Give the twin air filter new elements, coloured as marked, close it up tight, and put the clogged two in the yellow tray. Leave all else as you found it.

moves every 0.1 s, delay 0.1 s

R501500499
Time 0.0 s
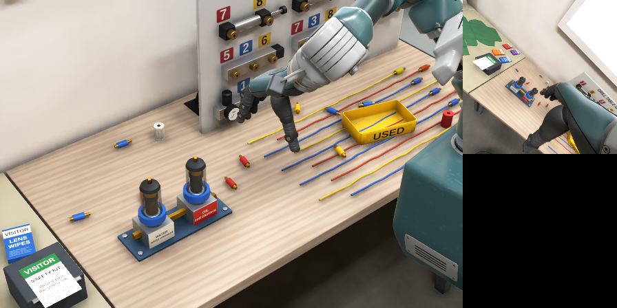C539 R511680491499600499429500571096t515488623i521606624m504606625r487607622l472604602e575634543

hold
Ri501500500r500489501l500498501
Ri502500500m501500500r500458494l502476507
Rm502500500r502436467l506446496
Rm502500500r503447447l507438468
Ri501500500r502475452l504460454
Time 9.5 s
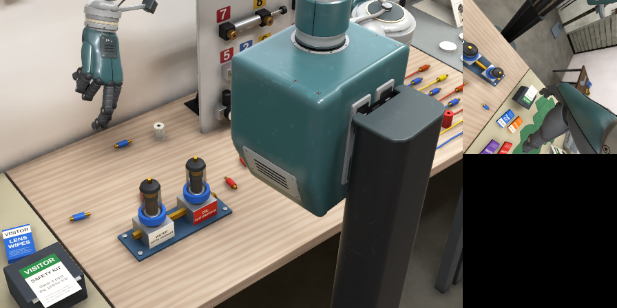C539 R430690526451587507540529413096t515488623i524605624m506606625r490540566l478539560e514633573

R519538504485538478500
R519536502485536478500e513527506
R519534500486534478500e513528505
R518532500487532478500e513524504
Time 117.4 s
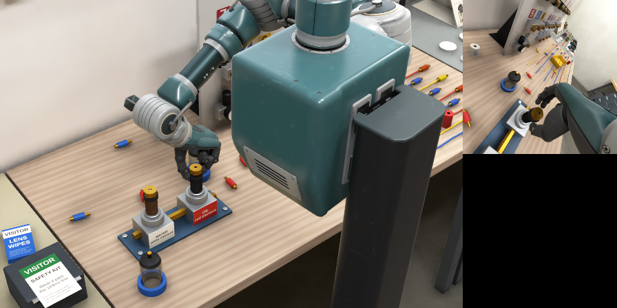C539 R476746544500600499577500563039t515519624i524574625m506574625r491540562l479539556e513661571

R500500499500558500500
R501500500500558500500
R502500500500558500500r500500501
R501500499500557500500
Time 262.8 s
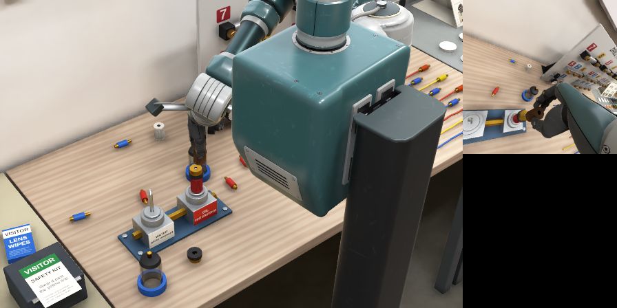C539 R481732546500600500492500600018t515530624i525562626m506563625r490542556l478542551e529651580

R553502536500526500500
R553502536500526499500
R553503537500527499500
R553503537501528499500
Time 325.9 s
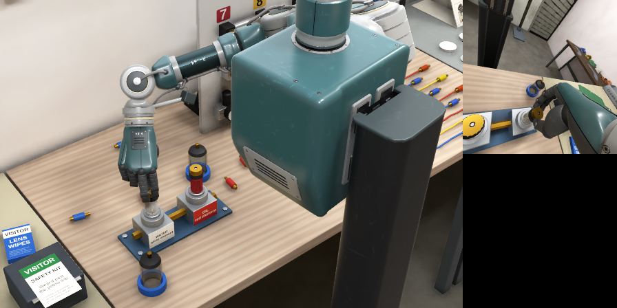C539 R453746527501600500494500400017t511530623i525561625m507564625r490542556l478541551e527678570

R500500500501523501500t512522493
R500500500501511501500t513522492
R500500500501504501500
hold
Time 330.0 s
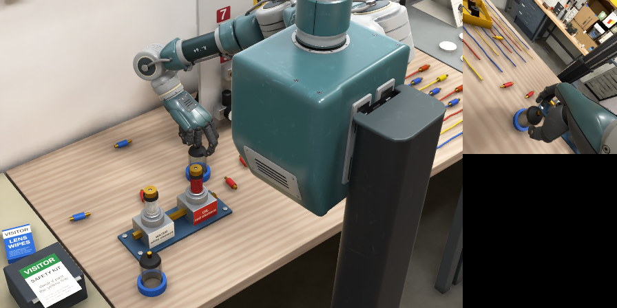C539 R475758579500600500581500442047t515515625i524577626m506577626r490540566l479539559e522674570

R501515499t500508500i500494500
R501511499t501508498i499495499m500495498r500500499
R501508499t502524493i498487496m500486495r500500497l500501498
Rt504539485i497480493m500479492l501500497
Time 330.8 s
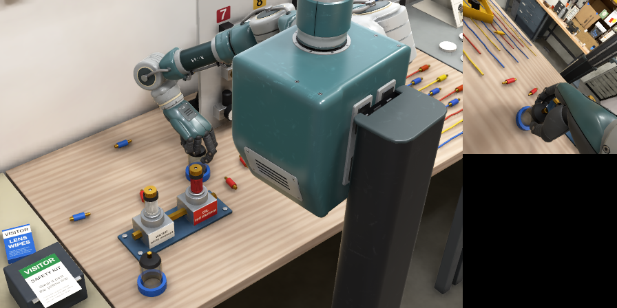C539 R475763579500600500581500442035t515521624i525571625m507572624r490540562l479540556e519677567

Rt503535488i497481495m499481494r500500497l500500498
R501505499500500500500t503531490i497483495m499483495l500500498
Rt502527492i498485496m500485496r500501497l500501498
Rt502525493i498486497m500486496l500501498
Rt502523494i498487497
Rm500487496r499501499l500501499
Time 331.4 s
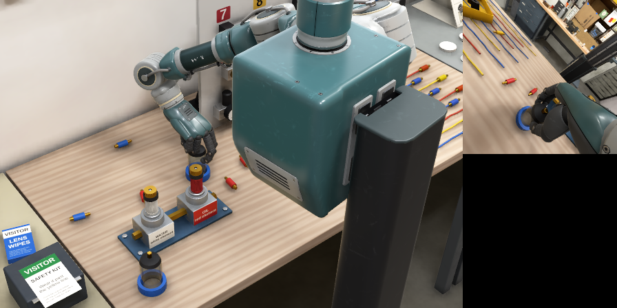C539 R475763579500600500581500442035t515521624i524571625m506572625r491541557l479541552e519677567

R501504498t502522495m500487497l500501499
R501499499t502524494i498486497m500486496r499501499
R501490499500499500500t502528492i498485496m500485495r500502499
R501474498500492500500m500485495
R500458495500482500500t502526493i498487497m500487496
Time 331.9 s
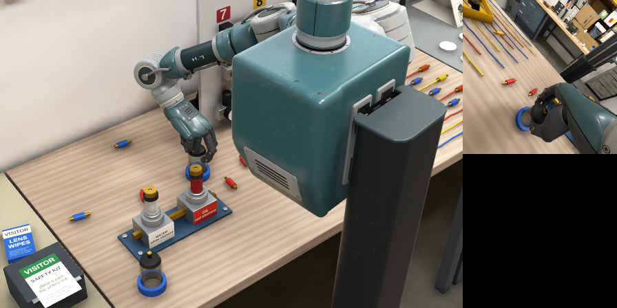C539 R475762579500600500582500442036t515520624i524570625m506571625r490542556l478542551e520677568

R501447489500469500500t502521495i498490498m500490497
R500443483500459500500t502524494i498489497m500488496e503456516
R500445476500454500500t503526493i498487497m500487496e494443513
R501450471500453499500t503527493e491439508
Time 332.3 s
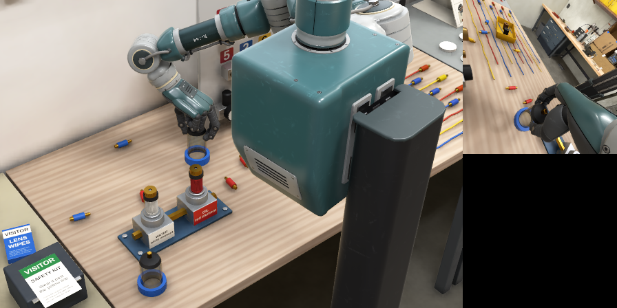C539 R475743576499600500598501478036t515520624i524570625m506571625r490543556l478542551e524664575

R502458465500453499500e489447502
R502465461500455499500t502526493
R501473459500460499500
R501481459499465499500t502525494e484476492
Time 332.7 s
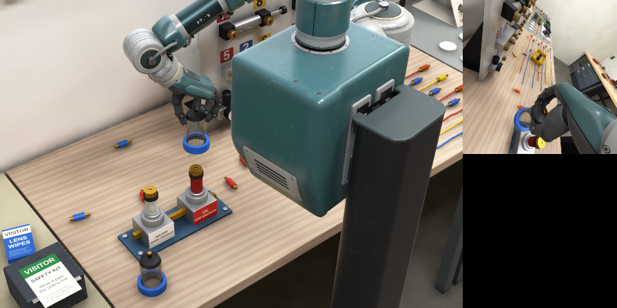C539 R476725562499600501590500543036t515520624i524570625m506571625r490543556l478542551e520642577

R501491461499472499500e484483492
R500498466500478500500
R500509476500485500500t502524494i498488497m499488496
R500513488500491500500t502520495i499490497m500490497
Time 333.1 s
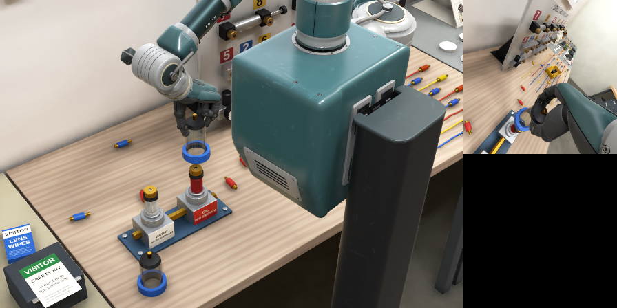C539 R476720547500600500565500576036t515520624i524570625m506571625r490543556l478542551e514636574

R501514495t502516497i499493498m500492498
R500509498
Rt501517496i499492498
R500501498t501518496m500491497
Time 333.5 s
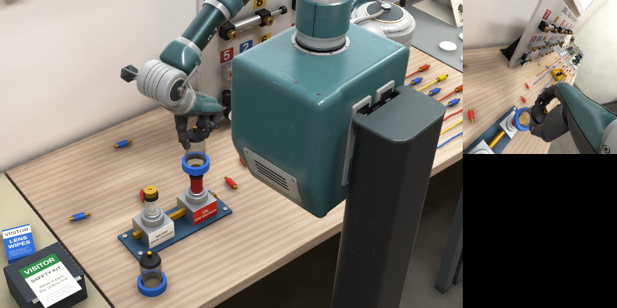C539 R476725544500600500558500581036t516519624i524570625m506571625r490543556l478542551e512639572

Rt501519496i499491498
Rt501520496i498490498m500490497
Rt501521496
R500501499t501521495
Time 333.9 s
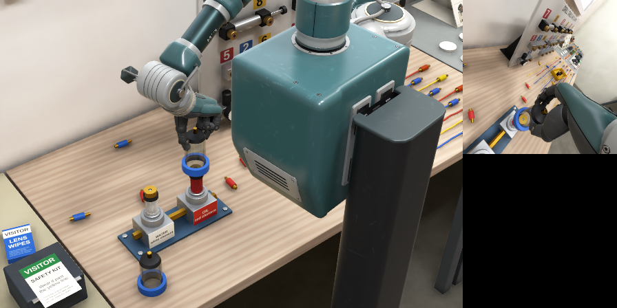C539 R476726544500600500558500581036t515519624i524570625m506571625r490543556l478542551e512639572

R499507499
R498515499
R498523499t501520496
R499528499
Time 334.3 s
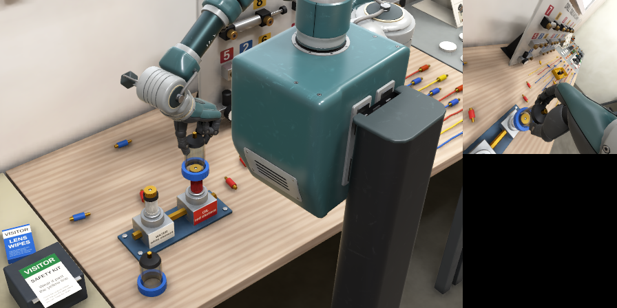C539 R475730544500600500558500581036t515520624i524570625m506571625r490543556l478542551e511641572

R500527499
R500523499t502521495i499489497m500489496
R501517499t502524494i498488497m500488496
R501513498t502518496i499491498m500491497
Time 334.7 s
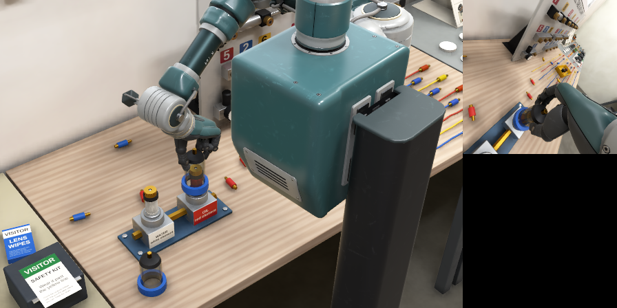C539 R475741545500600500558500581036t515519624i524570625m506571625r490543556l478542551e509648571

R500511498
R500511499
R500510499
R500510498t501520495m499490497
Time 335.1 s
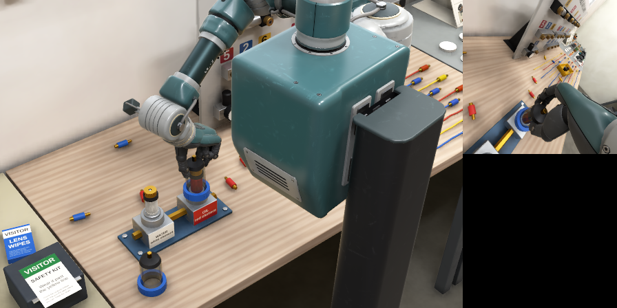C539 R475745545500600500558500581036t515519624i524570625m506571625r490543556l478542551e508652570

R500510498t502524494i498488497m499488497
R499511499t503530491i498485496m500485495
Rt504534489i497483495m500483494
R500508498t504535488i498483495m500482494
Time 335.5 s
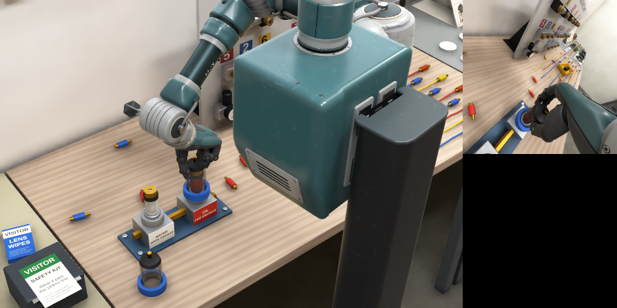C539 R475746545500600501558499581035t514520624i524569625m506571624r490543556l478542551e508653570

R500503498t504536488i498482495
R500499498t504535488
R500497499t504533489i497484495m500483494
R500496499t503530491i497485496m500485495
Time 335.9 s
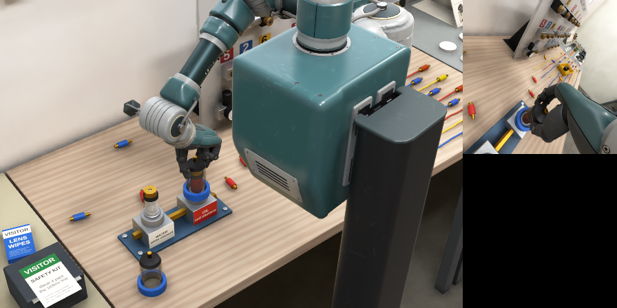C539 R475745545500600500558500581035t515520624i525570625m505571625r490543556l478542551e508652570

R500496498t503527493i498487497m500486496
Rt503524494i498488497m501488496
Rt502522495i498489497
Rt502520495i498490497m500489496
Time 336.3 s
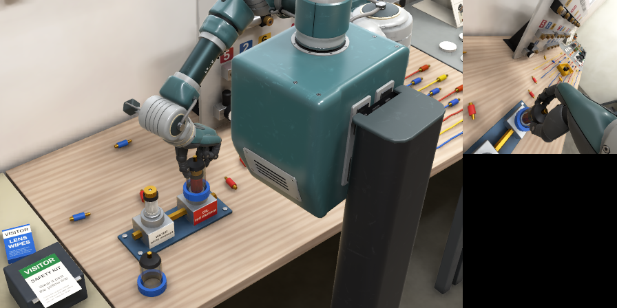C539 R475745545500600500558500581036t515520624i524570625m506571625r490543556l478542551e508652570

Rt501515497i499493498m500492497
Rt500505499i500498499m500497499
R500498499500499500500t500499500i500501500m500501500
Ri500501500m500501500
R500499499500500501500t500499500i500502500m500502500
